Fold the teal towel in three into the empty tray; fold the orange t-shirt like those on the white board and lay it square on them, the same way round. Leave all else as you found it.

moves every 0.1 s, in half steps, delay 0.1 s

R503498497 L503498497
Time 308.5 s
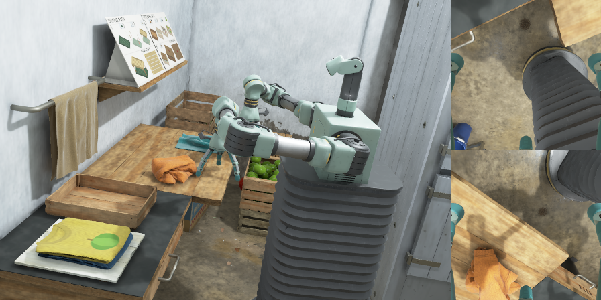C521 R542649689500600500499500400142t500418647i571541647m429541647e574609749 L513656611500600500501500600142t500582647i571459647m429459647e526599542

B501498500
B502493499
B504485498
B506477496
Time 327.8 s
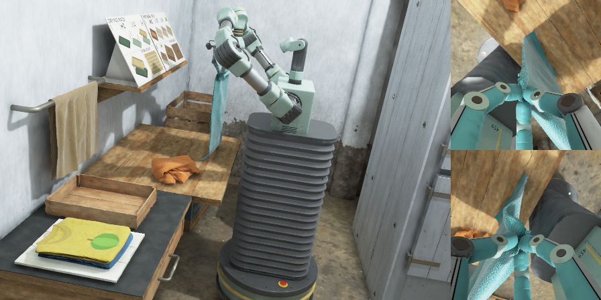C521 R521585778500600500599500484007t500481643i502498646m487500645e541555838 L508585730499600501404499529004t500505646i510493646m490492642e513556666

R492492500501482501500 L524492491500482500500e508494490
L516494494
L510496496
hold
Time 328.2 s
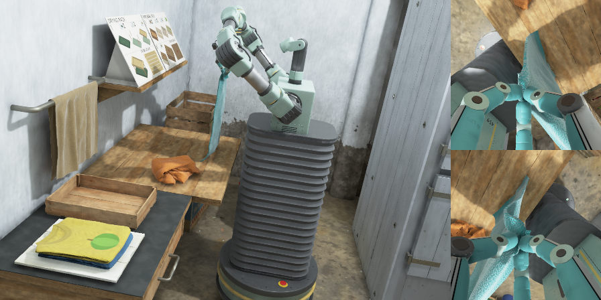C521 R519584778500600501600500494007t500481643i502498646m487500645e541553837 L512584729499600501402499520004t500505646i510493646m490492642e514555665

R503498500500500500500
hold
hold
hold
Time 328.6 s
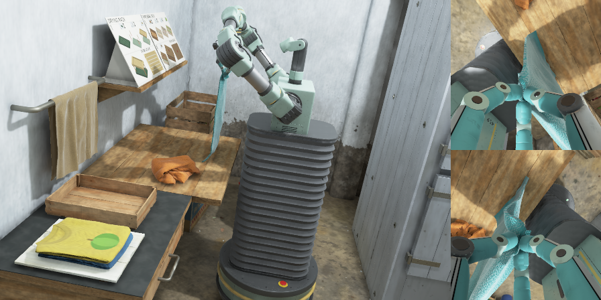C521 R519584778500600501600500494007t500481643i502498646m487500645e541553837 L512584729499600501402499520004t500505646i510493646m490492642e515555665

hold
L503500500
hold
hold
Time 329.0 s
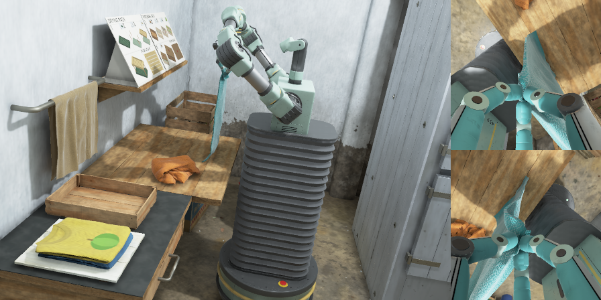C521 R519584778500600501600500494007t500481643i502498646m487500645e541553837 L512584729500600501402499520004t500505646i510493646m490492642e515555665

hold
hold
hold
hold
hold
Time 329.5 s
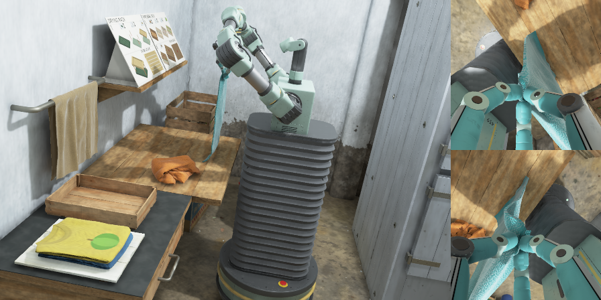C521 R519584778500600501600500494007t500481643i502498646m487500645e541553837 L512585729500600500402499520004t500505646i510493646m490492642e514555665

hold
hold
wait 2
R510488499 L510486499
R517478498 L517476498
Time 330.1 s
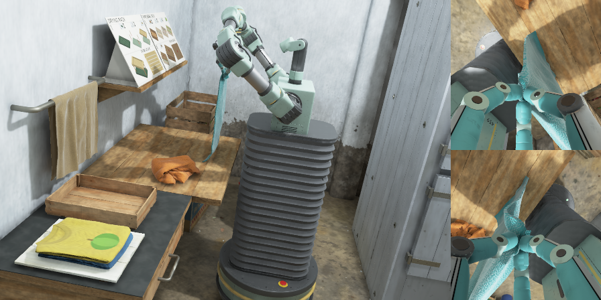C521 R519584778500600501600500494007t500481643i502498646m487500645e541553837 L512584729500600500402499520004t500505646i510493646m490492642e515554665

R524470497 L524468497
R527468497 L526470495e521476500
R527470497e522476494 L526470495e527472497
R526472495e523476495 L526472495e526474495
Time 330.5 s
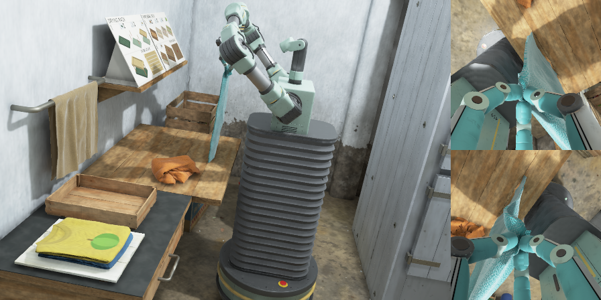C521 R523579777500600501600501494007t500481643i502498646m487500645e544551836 L516580728499600500402499520004t500505646i510493646m490492642e517551665

R526478495e521480497 L526476495
R529482496 L529482496
R531488496 L533488494
R537488496 L536490495
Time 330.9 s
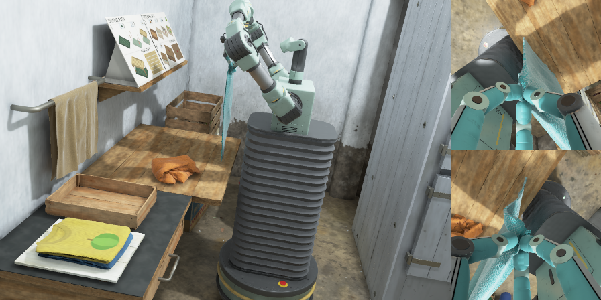C521 R528576776500600501600500494007t500481643i502498646m487500645e548546836 L521576728499600501402499520004t500505646i510493646m490492642e522547665

R540490496 L540492493
R541492495 L540492493
R536496495 L536494495
R526496495 L526496495
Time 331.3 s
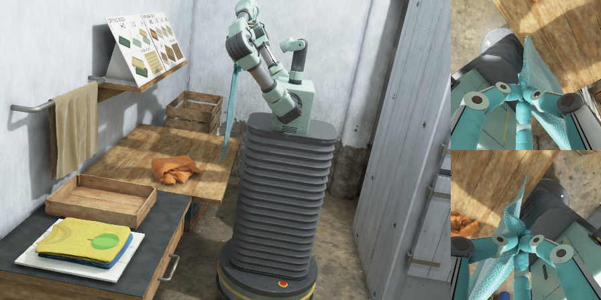C521 R534574775499600501600501494007t500481643i502498646m487500645e549546836 L527575727499600501402499520004t500505646i510493646m490492642e523546664

R511502498 L513502499
R500508500 L500508500
R489520502500500503500 L489518502501500501500
R481526503 L481528503500500503500
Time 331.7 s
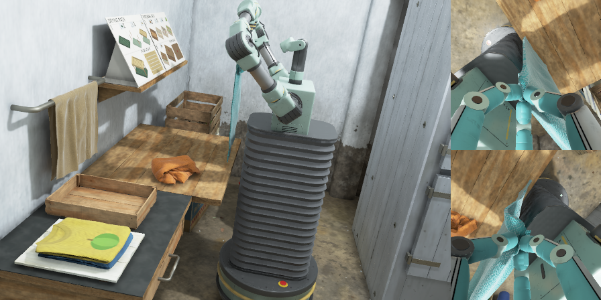C521 R535576775499600501600501494007t500481643i502498646m487500645e548547837 L528576727499600501402499520004t500505646i510493646m490492642e522547664

R479534503501500504500 L479534503
R476536503 L476536503500500503500
R473538503501498504500 L473538503501498504500
R469538504500500506500 L470538503501500507500
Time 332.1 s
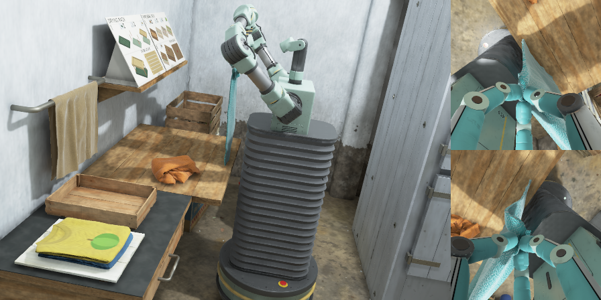C521 R531582776498600501600502494007t500481643i502498646m487500645e546550838 L524582727498600501402498520004t500505646i510493646m490492642e519550664

R467540506501500507500 L466540504501500507500
R463542507501500507500 L462540505501500507500
R457544507501500507500 L457544507501500507500
R452546506501500507500 L452546506501500507500
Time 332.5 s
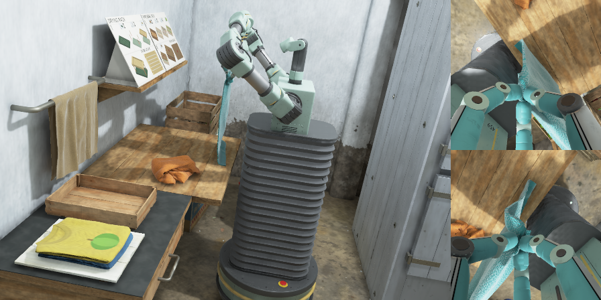C521 R524590777494600502600506494007t500481643i502498646m487500645e542554840 L517590728494600501402494519004t500505646i510493646m490492642e515555663

R447548508501500507500 L447548508501500507500
R447548508501498507500 L447548508501500507500
R447548508501498507500 L447550508501500507500
R447550508501500507500 L447550508501500507500
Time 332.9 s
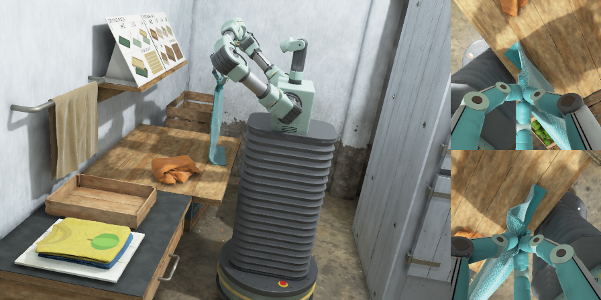C521 R514599778490599502599510494007t500481643i502498646m487500645e538560841 L507599730490599502402490520004t500505646i510493646m490492642e511561662

R449548509500500508500 L447550508501498507500
R450550508500500508500 L449548506501500507500
R450548508501500510500 L452548506502500509500
R452548506502500509500 L453546508502500509500
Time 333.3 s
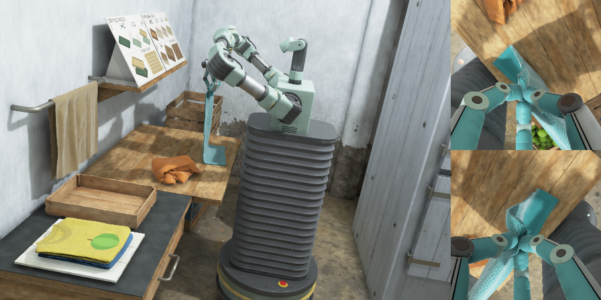C521 R504608780485599502599515494007t500481643i502498646m487500645e534566843 L497608731486599502403486519004t500505646i510493646m490492642e507567662

R454546506502500509500 L454546506501500510500
R456546505501500507500 L454546506500500508500
R454546506501500510500 L454548506500500508500
R456546508 L454546506502500509500m520514485
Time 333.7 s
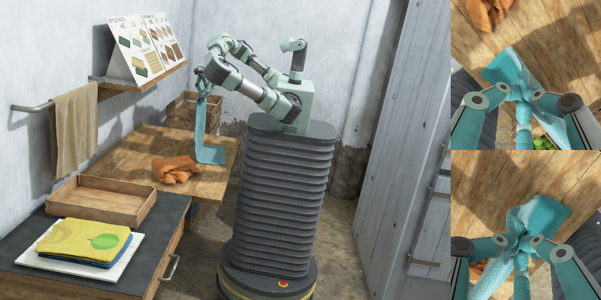C521 R493618781480598503598520494007t500481643i502498646m488500645e530574843 L487618733480598503404480519004t500505646i510493646m490492642e503574663

R456544508501500510500 L454546506502500509500
R457546507 L456544505502500509500
R457544507501500510500 L459546505501500507500
R457544507501500507500t500518491 L459544505501500507500
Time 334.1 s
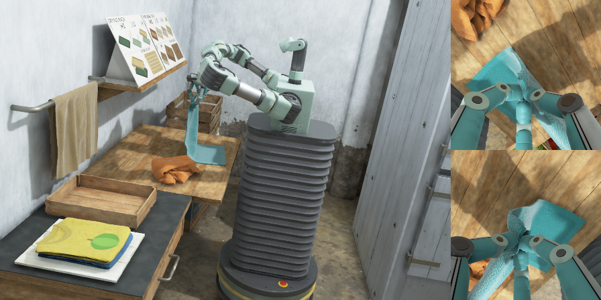C521 R486626782476597504597524494008t500481643i502498646m488500645e529578844 L479626734476597504405476519004t500505646i510493646m490492642e501579663

R459544505502500509500 L459544505501500507500
R459542505502500509500 L459542505502500509500
R459542505501500507500 L459540505502500509500
R459540505500498508500 L460542507501500507500
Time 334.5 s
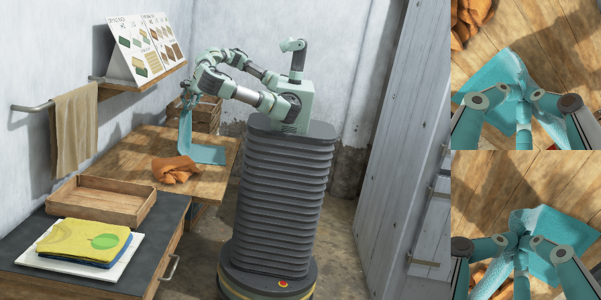C521 R477635784471596505596529495007t500481643i502498646m488500645e525585843 L470635735471596505406471519004t500505646i509493646m490492642e498586663

R462540505i468485471 L460540507501498507500
R463540507501500507500 L462540505501500507500
R463538507501500507500e485538492 L464538505501500507500
R464538505501500507500m533488475e486540494 L464538505500500506500
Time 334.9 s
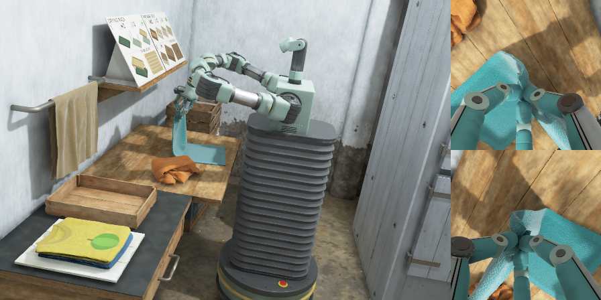C521 R470642785468595505595532495008t500481643i502498646m487500645e524589843 L463642736468595505407468518004t500505646i509493646m490492642e497590665

R464536505501500507500 L464536505500500506500
R466534504 L464534505501500507500
R467532506500500506500 L467532506
R469532504500500506500 L469532504503500506500
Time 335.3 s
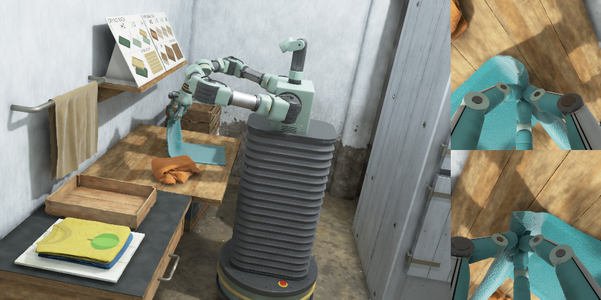C521 R463649786465594506593535495008t500481643i502498646m487500645e522595842 L456649737465593505408465518004t500505646i509493646m490492642e496595666

R469532504501500507500 L470532503501500504500
R470530503 L470530503500500506500
R471528504501500504500 L471528504500500506500
R474526505501500504500 L473526503500500506500
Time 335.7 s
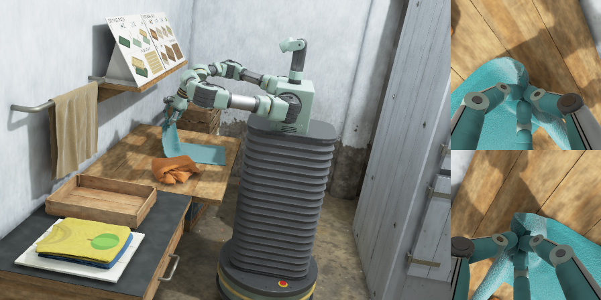C521 R456656787462592506592538495008t500480643i502498646m487500645e520601840 L449656738462592506409462518004t500505646i509493646m490492642e494601668

R476526506500500506500 L476526503501500504500
R479522503 L479522503501500504500
R486516502500500503500 L486516502
R494504500
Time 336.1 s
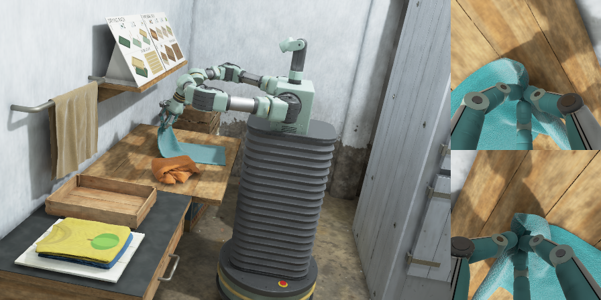C521 R452660787460592506592540495008t500480643i502498646m487500645e519604840 L445660739460592506410460518004t500505646i509493646m490492642e494604669

hold
hold
L504496499
hold
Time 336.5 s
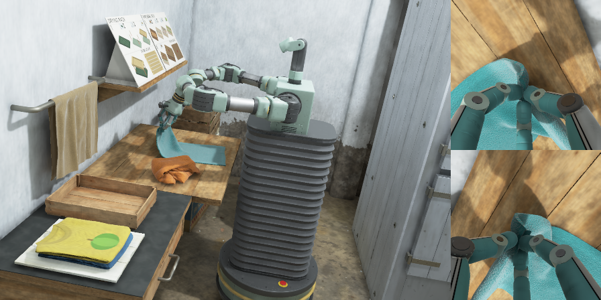C521 R452660787460591506591540495008t500480643i502498646m487500645e519605839 L444661739460591506410459518004t500505646i509493646m490492642e494605670

hold
R500496500
hold
hold
hold
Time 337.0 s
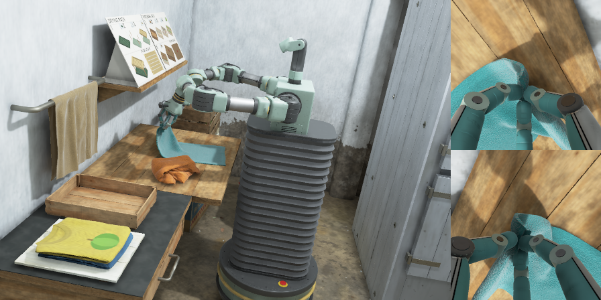C521 R451660787460591506591540495008t500480643i502498646m487500645e519605839 L445661739460591506410459518004t500505646i509493646m490492642e494605670

R497502494500496500500 L503500494501496501500
R492506491500494500500 L505506490501494501500
R486512485500490500500 L508512485500490500500
R488514484499490501500 L509514483500488500500
R491516484499488501500 L511514482500486500500
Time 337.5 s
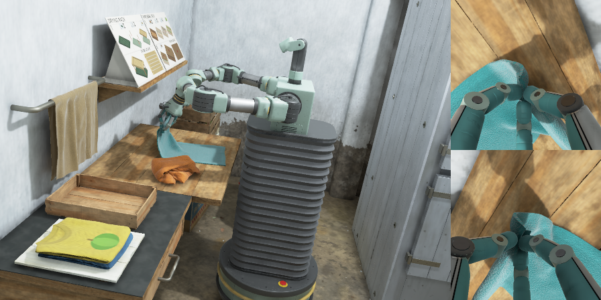C521 R449662786460591504592540499008t500480643i502498646m487500645e518606837 L445662737459591505410459514004t500505646i509493646m490492642e494606668

R494516487499488501500 L515516484500486500500
R502518490500490503500 L519518488499490501500
R512518495500494503500 L524518491499492501500
R527520497 L530518494500496503500
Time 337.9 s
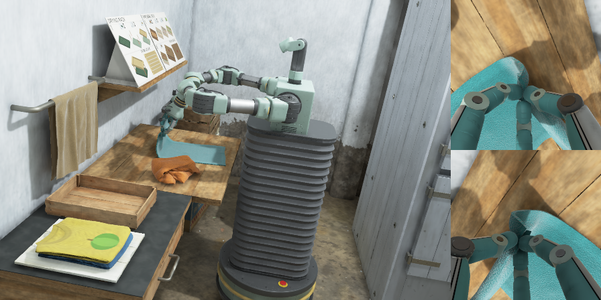C521 R448666783459591501591541505008t500480643i502498646m487500645e518609837 L447666735459591501409459507004t500505646i510493646m491492642e494607667

R536518497500498503500 L537518496500498503500
R544520498501500504500 L541520498501500504500
R543520499500500506500 L543522499
R543524499 L540524499500500503500
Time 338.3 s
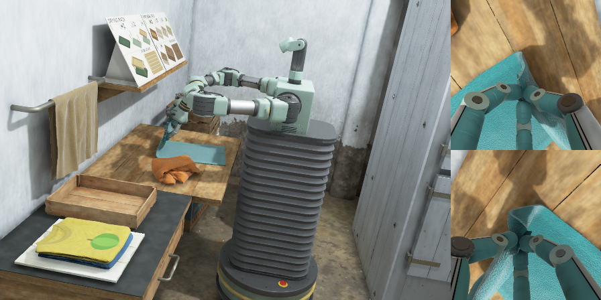C521 R454670783457590501590543506008t500480643i502498646m487500645e520612841 L453670734457590501410457506004t500505646i510493646m491492642e495610665

R538526500 L537526499500500503500
R535528500500500503500 L535530500500500503500
R534530502 L534530499500500503500
R533532500 L534530499500500503500
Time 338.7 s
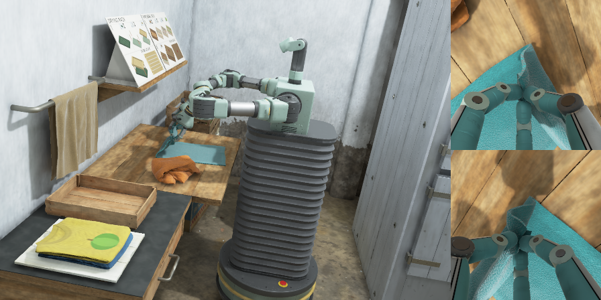C521 R461675783455589501589545505008t500480643i502498646m487500645e521615844 L460675734455589501411455506004t500505646i509493646m491492642e495613664

R533530500500500503500 L534530499500500503500
R531530499 L533530500e500514506
R531528499 L530530500500500503500e498506507
R530526500501500501500 L528528498e500512506
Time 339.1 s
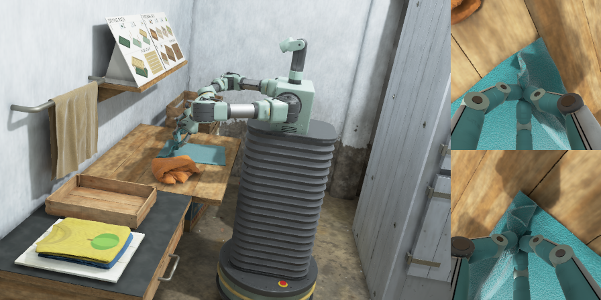C521 R466681783454589501589546505008t500480643i502498646m487500645e523619846 L465681734454589501411454506004t500505646i509493646m491492642e495615664

R528530501501500501500 L528528498500500503500e500520506
R524524500500500503500 L527524500e500518506
R524524500 L524524500e498508510
R521520500 L521522500e498504510
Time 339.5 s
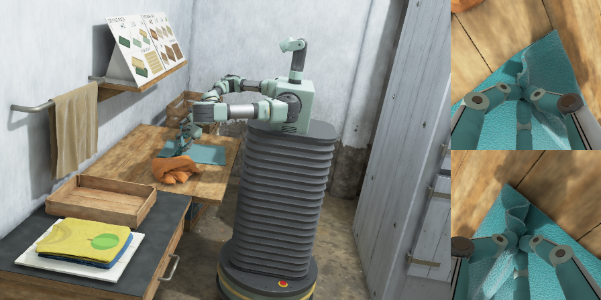C521 R470685783453588501588547505008t500480643i502498646m487500645e524622846 L469685734453588501412453506004t500505646i509493646m491492642e495617665

R520518501 L518518499e498500510
R516516499501500501500 L517516501500500503500e498506507
R514514501 L514514498e500510506
Le500508503
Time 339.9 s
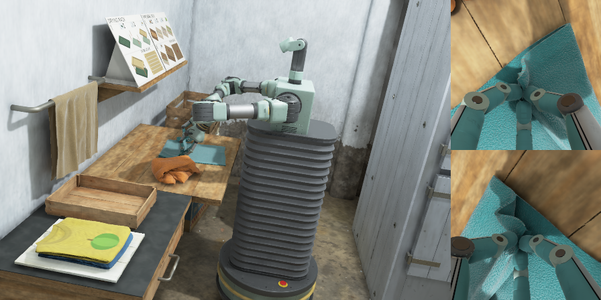C521 R473690783452588501588548505008t500480643i502498646m487500645e525625847 L473690734452588501413452506004t500505646i509493646m491492642e494618667

L506502497
hold
L503498500
hold
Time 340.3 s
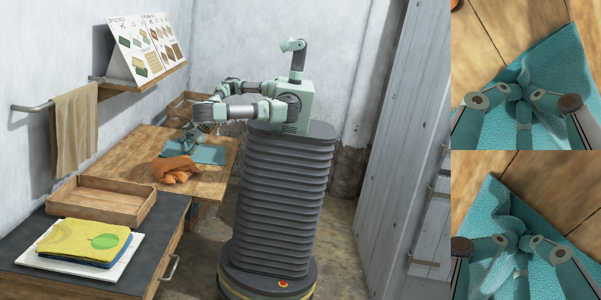C521 R474691783452588501588548506008t500480643i502498646m487500645e525625847 L474691734452588501413452506004t500505646i509493646m491492642e494618667

Ri469486472m533489476 Li470519475
Rt500512495i480492483m524494485 Lt500486490i480513484m512510492
Rt500499500i504506497m504506497 Lt500508498i500502496m496501501
Rt500491503i522516501m489514501 Lt500519500i515493500m485494504
Rt500488504i524517501m485515502 Lt500523501i517490501m483491505
Rt500490503i521514501m484512502 Lt500519502i516490503m486492504
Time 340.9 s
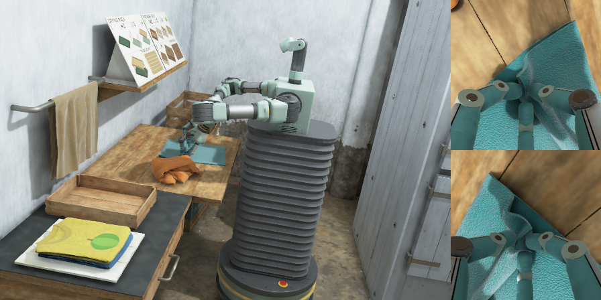C521 R474691783452588501588548506031t500473646i518510646m481511646e525625847 L474691734452588501413452506029t500522646i520489645m480488645e494618667

R503498497t500496501i509506501m492505501 Lt500509501i507496501m494496502
Ri502501500m498501500 Lt500502500
Rt500501499m501499500
Ri499499500 Lt500499500
hold
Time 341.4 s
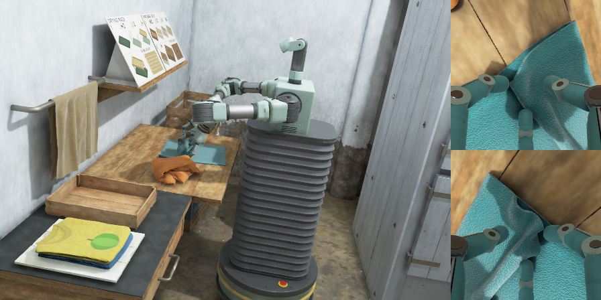C521 R474691783452588501588548506045t500470646i527515647m474515647e525625847 L474691734452588501413452506045t500530647i526485647m474484647e494618667

hold
Le498492504
R503496500
L503496500e497482506
hold
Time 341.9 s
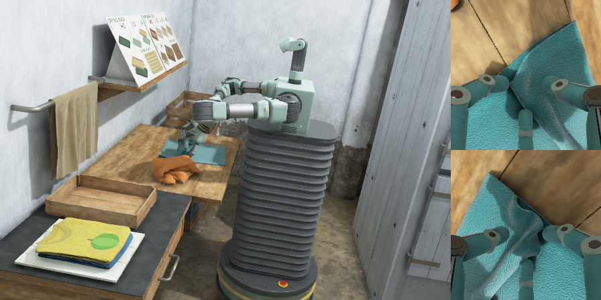C521 R474691783452588501588548506044t500470646i526515647m474515647e525625847 L474691734452588501413452506045t500530647i526485647m474484647e494616667

R503498500 L504496499
R504496499
hold
R506496500 L504496499
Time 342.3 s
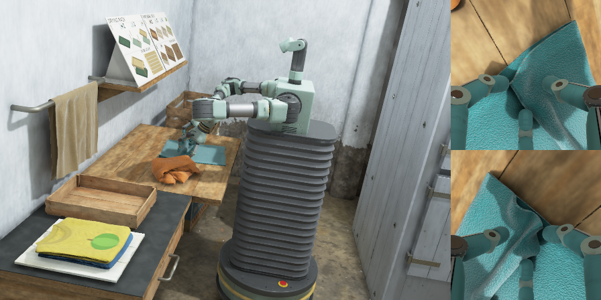C521 R475690783452588501588548506044t500470646i526515647m474515647e525625847 L474691734452588501413452506045t500530647i526485647m474484647e494615668

hold
R506494500499500499500 L506494500500500497500
R506490500499500496500 L506490500
R507484499500500494500 L508484500500500494500
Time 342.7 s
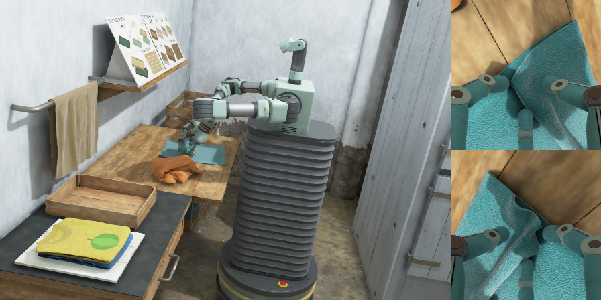C521 R475690783453588501588547505044t500470646i526515647m474515647e525625847 L475690734453588501412453506045t500530647i526485647m474484647e494615668

R510478499500500494500 L511478501500500494500
R514474498500500494500 L514474498500500492500
R518470499500500494500 L517470498500500492500
R518470499500500492500 L520470498500500492500
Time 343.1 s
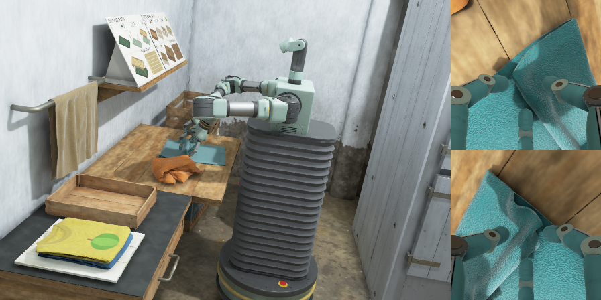C521 R477686783456590501590543505044t500470646i526515647m474515647e525622848 L477686734457590501410457506045t500530647i526485647m474484647e494612667

R520470498499500490500 L520470501500500492500
R521472500499502487500 L521472500501498489500
R527472500499502484500 L524474500499498484500
R530474500501504483500 L531474499501498483500
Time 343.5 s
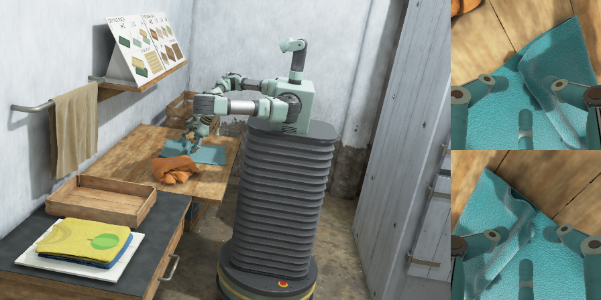C521 R480682783462593501592538505044t500470646i526515647m474515647e525619848 L480682734462592501408462506045t500530647i526485647m474484647e494610666

R535474500499504482500 L534474499499498482500
R540474499499504482500 L540474499501498483500
R543474499498502483500 L544474498501496483500
R545472499499502484500 L547474498501496483500
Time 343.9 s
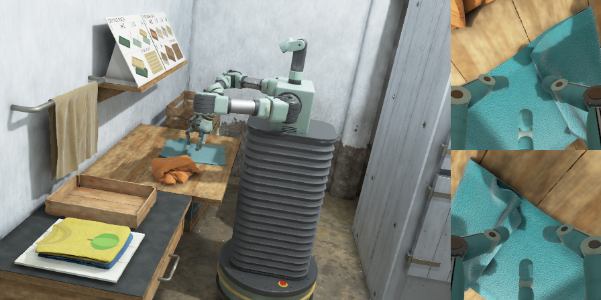C521 R487678783473596501596527502044t500470646i526515647m474515647e525615848 L486678734472596501404472504045t500530647i526485647m474484647e495607665

R548474499499502484500 L547474498501498483500
R550476501499504484500 L550474498499498484500
R551476499499504484500 L551476497499498484500
R551476499499504484500 L552476498499498484500
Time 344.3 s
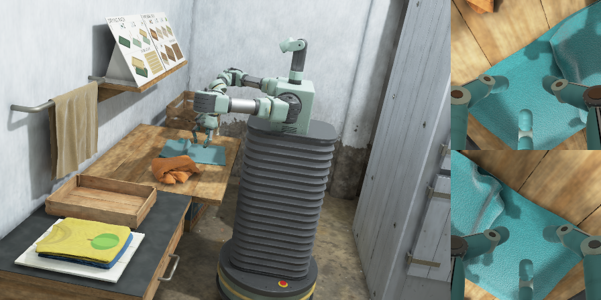C521 R497673783483599501599517500044t500470646i526515647m474515647e525612850 L496673733483599501401483502045t500530647i526485647m474484647e495605664

R550478501501502486500 L550478498501498486500
R534484502 L534484499
R517490501500500494500
hold
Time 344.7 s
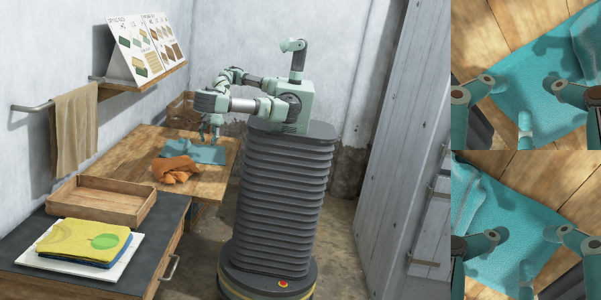C521 R503670783490599501599510499044t500470646i526515647m474515647e526610850 L503671733489599501401489501045t500530647i526485647m474484647e495605664

R501498499
hold
R501498499 L500498500
R490498498500500503500 L490498501
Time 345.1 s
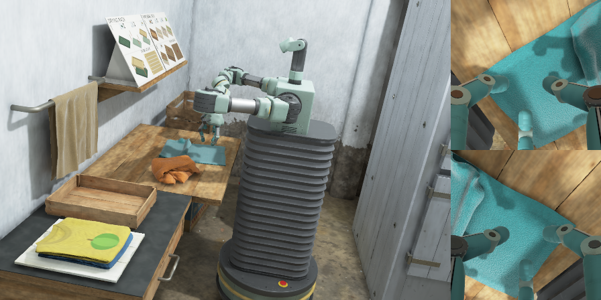C521 R503670783490600501600510499044t500470646i526515647m474515647e526610850 L503671733489599501401489501045t500530647i526485647m474484647e495605664

R476498498 L477498502
R461498495500500503500 L462498503
R451498496500500503500 L450498502
R441500495500500506500 L440500503
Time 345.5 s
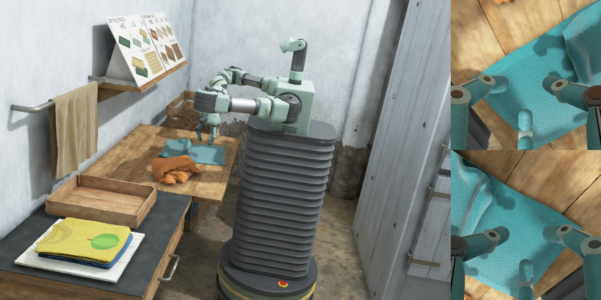C521 R498670783489599501599511499044t500470646i526515647m474515647e525610849 L498671733489599500401489501045t500530647i526485647m474484647e495605664

R434502496500500506500 L433502504
R427504494501500507500 L428502504
R424504494501500507500 L423504505500500503500
R422506492500500508500 L421506505
